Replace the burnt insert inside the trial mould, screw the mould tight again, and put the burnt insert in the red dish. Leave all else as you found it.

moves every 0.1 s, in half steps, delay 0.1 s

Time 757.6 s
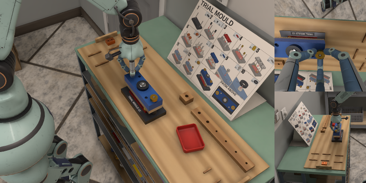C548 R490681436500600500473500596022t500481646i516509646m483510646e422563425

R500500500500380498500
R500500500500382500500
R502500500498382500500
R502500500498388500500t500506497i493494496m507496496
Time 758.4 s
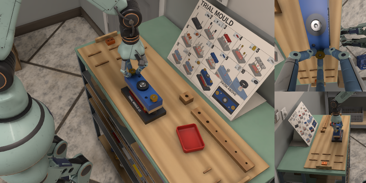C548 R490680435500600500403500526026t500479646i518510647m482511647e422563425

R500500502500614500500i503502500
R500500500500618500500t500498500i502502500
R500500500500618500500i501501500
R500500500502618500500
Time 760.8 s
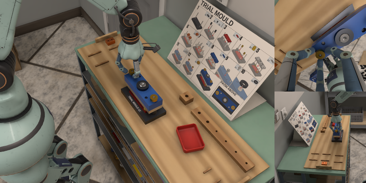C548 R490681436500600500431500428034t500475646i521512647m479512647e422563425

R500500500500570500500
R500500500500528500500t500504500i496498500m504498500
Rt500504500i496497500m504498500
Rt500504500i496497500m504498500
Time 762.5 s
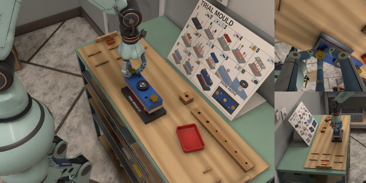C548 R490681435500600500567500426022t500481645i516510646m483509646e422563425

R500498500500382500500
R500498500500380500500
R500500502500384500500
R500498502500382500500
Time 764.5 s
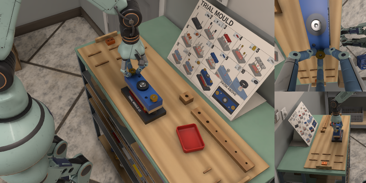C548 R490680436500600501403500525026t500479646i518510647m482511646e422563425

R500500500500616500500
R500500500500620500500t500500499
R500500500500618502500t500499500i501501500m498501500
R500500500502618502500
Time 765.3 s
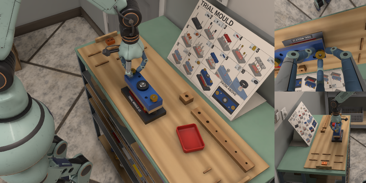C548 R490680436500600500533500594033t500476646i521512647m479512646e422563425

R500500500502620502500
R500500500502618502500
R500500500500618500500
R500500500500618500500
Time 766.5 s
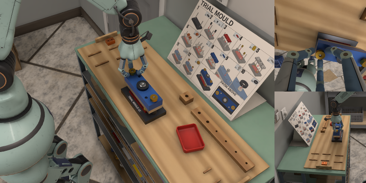C548 R490680436500600501501501400034t500476646i522512647m478512646e422563425

R500500500500616502500
R500500500500618502500
R500500500500618500500
R500500500500610500500t500505500i495497500m504498500
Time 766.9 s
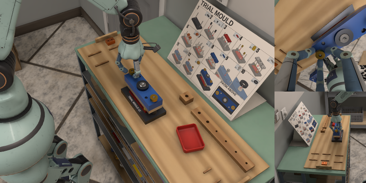C548 R490680436500600500423500436034t500476646i522512647m478512646e422563425

R500500500500570500500
R500500500500526500500t500505500i495497500
Rt500505500i495497500m504498500
Rt500499500i499500499m504498500
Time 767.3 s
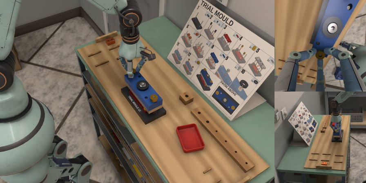C548 R490680435500600500407500463025t500480647i518510647m482510646e422563425

Rt500501500i497499499m501500500
Rt500505498i493497497m504498498
R500500500500492500500t500508497i490494495m507496496
R500500500500450500500
R498500502500406500500i491495496
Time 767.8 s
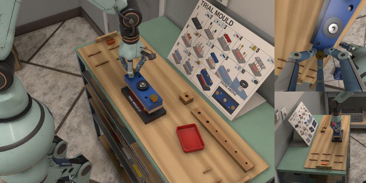C548 R490680435500600500414500448022t500481647i516509647m483509646e422563425

R498500502500388498500t500507497m508496497
R498500500500382498500t500508496i490494495m509496496
R498498500498382500500t500509496i489493494m510495495
R498498500498380500500i488492494
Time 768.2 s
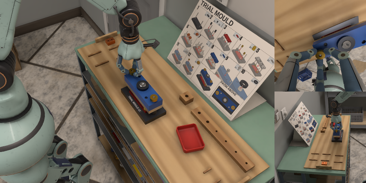C548 R490680436501600500483500401022t500481646i517509647m483509646e422563425

R500500500500380500500i488493494
R500500500500382500500
R500498500500382500500
R500498500500380500500
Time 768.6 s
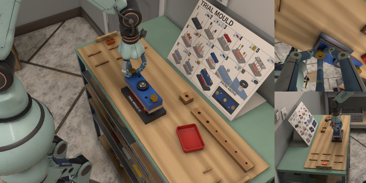C548 R490680436500600500566500425022t500482646i516509647m483509646e422563425

R500500498498380500500
R500500498498382500500
R500498498500382500500
R500498498500382500500
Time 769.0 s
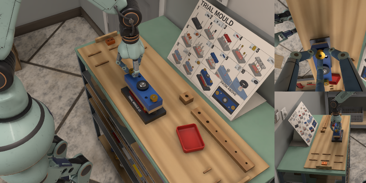C548 R490680436500600500600500505022t500481646i516509647m483509646e422563425

R500500500500380498500
R502498500500382498500
R502498498498382500500
R502500500498380500500
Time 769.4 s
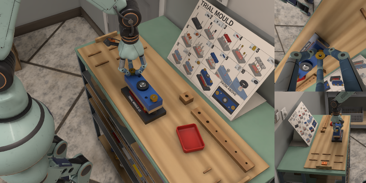C548 R490680436500600500559500581022t500482646i516509647m483509646e422563425

R502500500500380500500
R502498500500382500500
R502498500500382498500
R502500502500382498500i489492495
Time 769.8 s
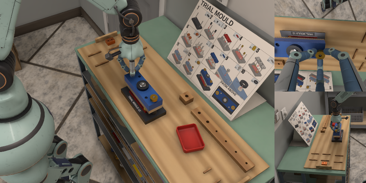C548 R490680435500600500483500599022t500481646i516509647m483509646e422563425

R502500502498382498500
R502498502498382500500
R500498502500382500500
R500500502500390500500t500507497i491495496m508496497
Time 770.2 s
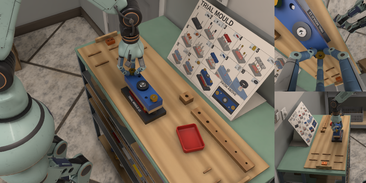C548 R490680435500600500408500540022t500481646i517508647m483509646e422563425

R500500502500432498500t500502499i497498499m503499499
R500500502500484498500t500499500i501500500m499501500
R500500502500546500500t500497500i503501500m497502500
R500500500502594502500t500495500i504502500m496502500
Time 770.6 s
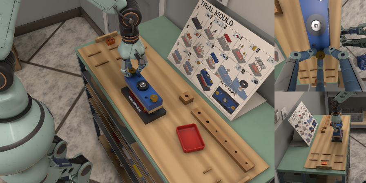C548 R490680436500600500403500525026t500479647i519509648m482511646e422563425

R500500500502614500500
R500500500500616500500i503503500m499500500
R500500500500620500500i501502499m499500500
R500500500500618500500m499501500
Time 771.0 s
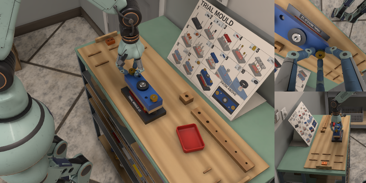C548 R490680436501600500457500590033t500475647i522512647m479512646e422563425

R500500500502618502500
R500500500502618502500
R500500500500618500500
R500500500500618500500
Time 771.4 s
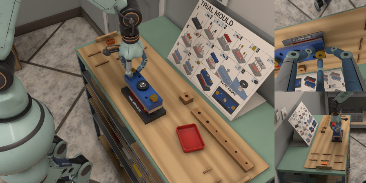C548 R490680436500600500543500590034t500475647i522512646m478513646e422563425

R500500500502616500500
R500500500502616500500
R500500500500618500500
R500500500500620502500
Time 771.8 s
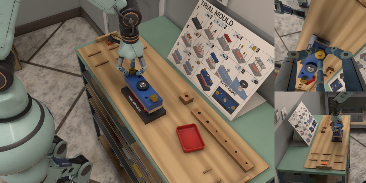C548 R490680436501600500597499524034t500475647i522512646m478513646e422563425

R500500500502618502500
R500500500502616500500
R500500500500616500500
R500500500500608500500t500505500i496498500m504498500
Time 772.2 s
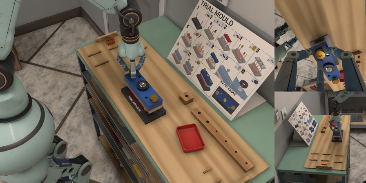C548 R490680436500600500580500440034t500475647i522512646m478513646e422563425

R500500500500572500500
R500500500500528500500t500505500i496498500
Rt500505500i496498500m504498500
Rt500500499i496498500m504498500
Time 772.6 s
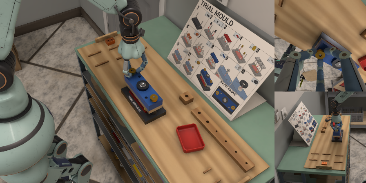C548 R490680436500600500556500417025t500481647i518510647m482511647e422563425

Rt500501500i499500500m500499500
Rt500505498i495497498m504497498
R500500500500492500500t500509497i492495496m508495496
R500500500500450500500t500510496i489493494m511494495
R500500500500406500500
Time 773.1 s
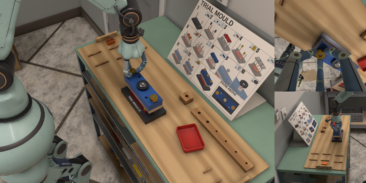C548 R490680436500600500569500427022t500482647i516510646m483510646e422563425

R500500498500384500500
R500500498500382500500
R500500500500382498500m510495495
R500500500500382498500
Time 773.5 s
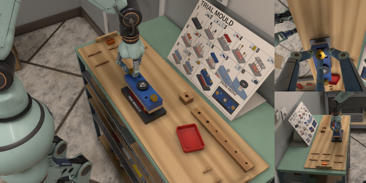C548 R490680436500600501600500505022t500482647i516509646m483509646e422563425

R500500500498380500500
R500500500498380500500
R502500500500382500500
R502500500500382500500
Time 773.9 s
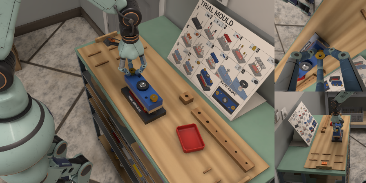C548 R490680436500600500557500582022t500482647i516509646m483509646e422563425

R502500500500382498500
R502500500500382498500
R500500500498382500500
R500500500498380500500
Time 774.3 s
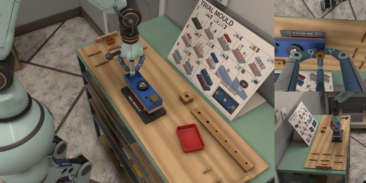C548 R490680435500600500473500596022t500482647i517509646m483510646e422563425

R500500502500382500500
R500500500500382500500
R500500500500380498500
R500498502500390498500
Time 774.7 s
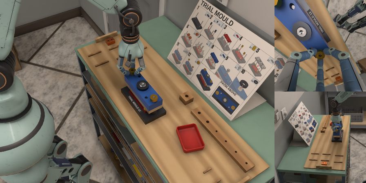C548 R490680435500600500408500539022t500482647i517509646m483510646e422563425

R500496500500432500500
R500492500500474500500
hold
Ri490495495m510493495
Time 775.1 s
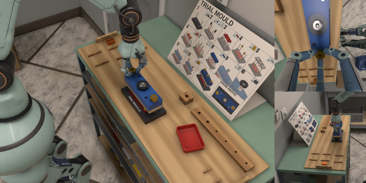C548 R490679436500600500400500509022t500482647i517509646m483510646e421562425

hold
hold
R498482502500508500500
R495466506500520500500
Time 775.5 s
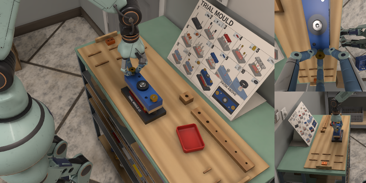C548 R490678436500600500400500510022t500482647i516509646m483509646e421562425

R486476521500546500500
R477498536500572500500t500508497i492496497m509495496
R472514546500590502500t500507497i493497497m507496496
R472526548502598502500t500508497i492496497m509495496
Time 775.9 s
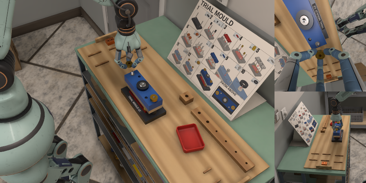C548 R486676442500600500417500556022t500482647i516510646m483510646e417561426

R472534548502604500500t500508496i491495496m510494495
R470536546500604500500t500509496i491494495
R470538544502604502500
R472540544502604502500m511493494
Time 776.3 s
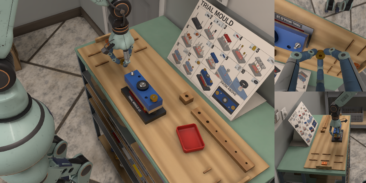C548 R479684453500600500481500598022t500482646i516510646m483510646e418562430

R474540544502604500500
R474542542502602500500
R475546536502598500500
R481546530502584500500
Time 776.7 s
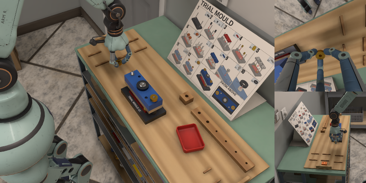C548 R474693462500600500554500584022t500482646i516509646m483510646e421565435

R488546519502550500500
R495546508500518500500
R500542502
R500534500t500506497i493496497m508495496
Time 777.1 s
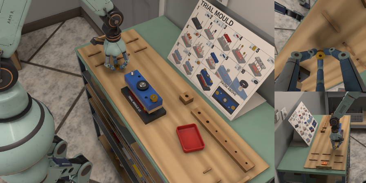C548 R472703464500600500571500570022t500482646i516509646m483510646e426570440

R500518498t500502499i497499499m503498499
Rt500499500i501501500m499501500
R500500500t500497500i503502500m497502500
Rt500495500i504502500m496502500
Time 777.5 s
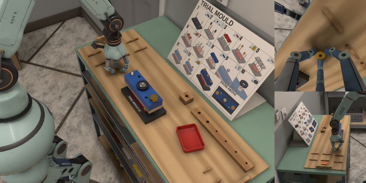C548 R472705464501600500571500570026t500480647i518511646m481511646e427571441

Rt500494500i505502500m495503500
Ri503502500m497501500
Ri502501500
hold
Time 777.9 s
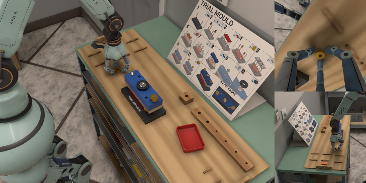C548 R472705464501600500571500570036t500474647i522513646m477513646e427571441

hold
R500478500
R500454498500506500500t500496500i503502500m497502500
R503440494500530500500
R507438489500558502500
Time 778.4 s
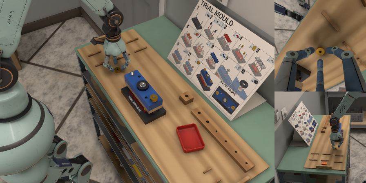C548 R472699464501600500574499567039t500472647i524514646m476514646e425568439

R514438477502582502500
R521446464500594500500
R528452454500600500500
R532458451500602500500
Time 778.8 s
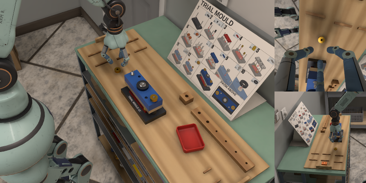C548 R477685456500600500600500500043t500470647i525515646m474515646e418562431

R533464447500602502500
R533470445500600502500
R535474443500600500500
R535476441500600500500
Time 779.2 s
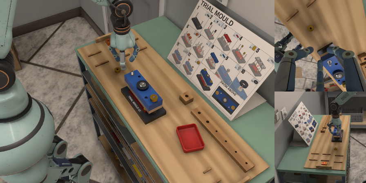C548 R484678444500600501572501430043t500470647i525515646m474515646e417561426

R537478441498600500500
R537482441498600500500
R537484441500600500500
R537484441500602500500
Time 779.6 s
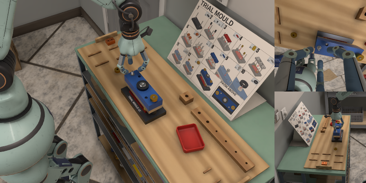C548 R492673431500600501505501400043t500470647i525515646m474515646e420561423

R537486439500602500500
R537490439500600500500
R538492437498602500500
R537494439498600502500
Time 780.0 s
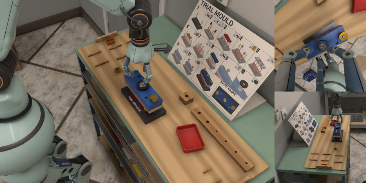C548 R500671418500600501433501425043t500470647i525515646m474515646e425563419

R539496439500600500500
R537502439500598500500
R530510450500574500500
R521516466498542500500
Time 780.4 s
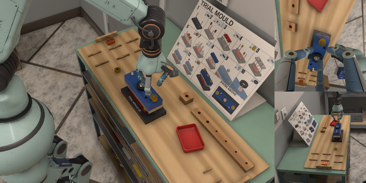C548 R508671405500600501401500484043t500470647i525515646m474515646e432567414

R512512483498518500500
hold
hold
hold
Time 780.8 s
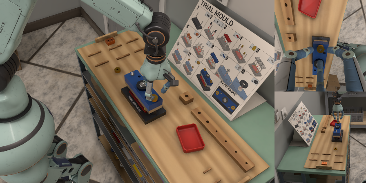C548 R509673403500600500400500492043t500470647i525515646m474515646e433568413

R500500500500500500500
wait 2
R500518500500502500500
R500536500
R500538500
